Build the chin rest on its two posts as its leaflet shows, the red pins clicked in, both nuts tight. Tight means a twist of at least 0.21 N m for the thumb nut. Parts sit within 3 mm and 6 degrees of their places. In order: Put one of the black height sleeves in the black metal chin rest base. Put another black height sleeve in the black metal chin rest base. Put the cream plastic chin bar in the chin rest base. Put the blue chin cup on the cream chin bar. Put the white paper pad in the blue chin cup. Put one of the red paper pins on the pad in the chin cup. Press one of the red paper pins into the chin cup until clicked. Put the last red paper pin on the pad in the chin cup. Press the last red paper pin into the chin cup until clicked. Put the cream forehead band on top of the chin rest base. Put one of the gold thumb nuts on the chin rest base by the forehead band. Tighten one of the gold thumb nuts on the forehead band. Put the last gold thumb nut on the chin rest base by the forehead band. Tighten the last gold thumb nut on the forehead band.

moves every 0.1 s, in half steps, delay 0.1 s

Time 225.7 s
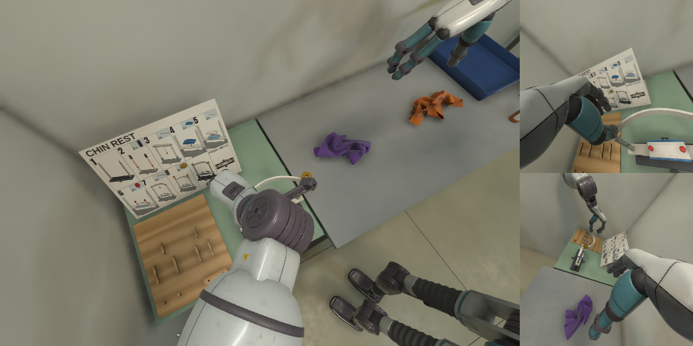C566 R595599364500600500402500478119t521486652i530630654m506630655e726580373 L482639294492600505577509437039t530471653i534412655m509411654e480581162

L468502479t491505501
L461504495t490499500e503492488
L461504509t491493499
L472502527t495490498
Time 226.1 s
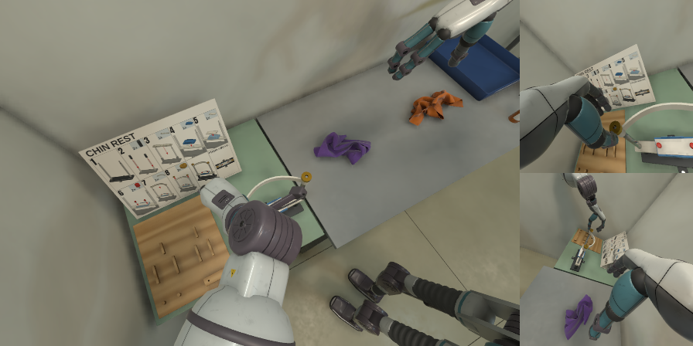C566 R595598364500600500402500478119t521486652i530630654m506630655e726580373 L476639292492600505577509437050t518482654i534412655m509411654e481580159

L487502535t500488498
L505500538t503489499
L519498534t507492500
L523500532t508497501
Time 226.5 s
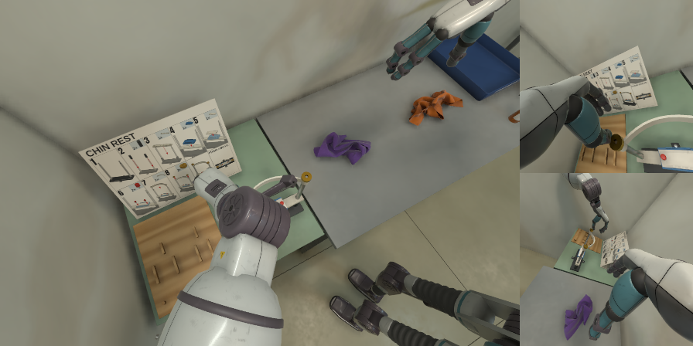C566 R594599364500600500402500478119t521486652i530630654m506630655e726580373 L475639299493600505577509437035t515467652i534412655m509411654e479580165

L523502530t508502501
L529502513t504504501
L539502493t501504501e500496500
L537500469t499504500e504494480
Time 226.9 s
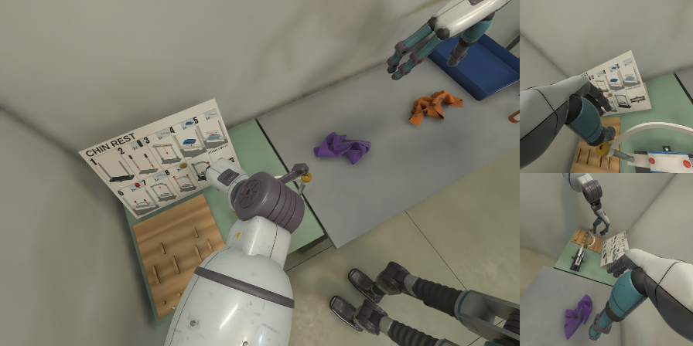C566 R595599365500600500402500478119t521486652i530630654m506630655e726580373 L482640302492600505577509437038t522470653i534412655m509411654e478581170

L526498458e507496463
L510500451e510500451
L494498452500502498500e513496447
L491500471
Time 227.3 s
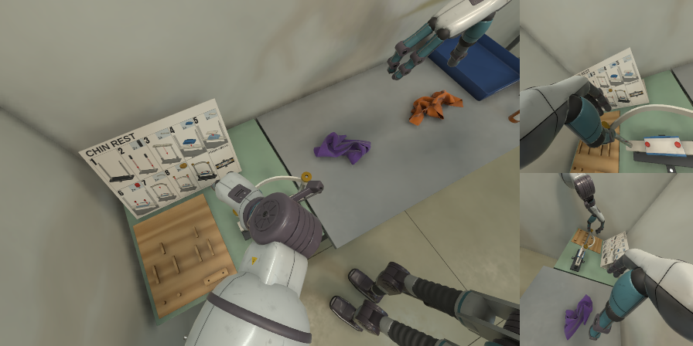C566 R595599364500600500402500478119t521486652i530630654m506630655e726580373 L485639292492600505577509436040t522472653i534412655m509411654e481580160

hold
hold
hold
L500500500
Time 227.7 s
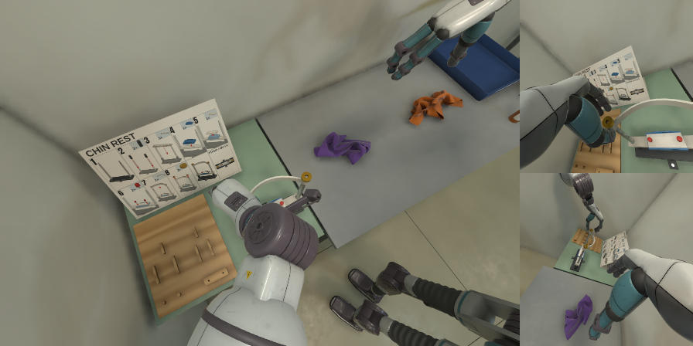C566 R595599364500600500402500478119t521486652i530630654m506630655e726580373 L484639291493600505576509436040t522472653i534412655m509411654e481580158

hold
hold
L500500498
hold
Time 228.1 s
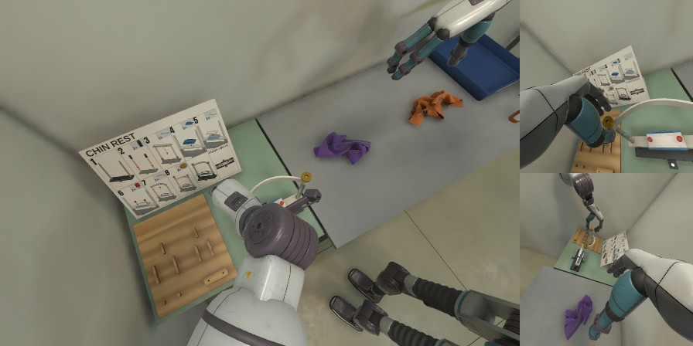C566 R595599364500600500402500478119t521486652i530630654m506630655e726580373 L484639290493600505576509436040t522472653i534412655m509411654e481580158

hold
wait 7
L500500502
hold
hold
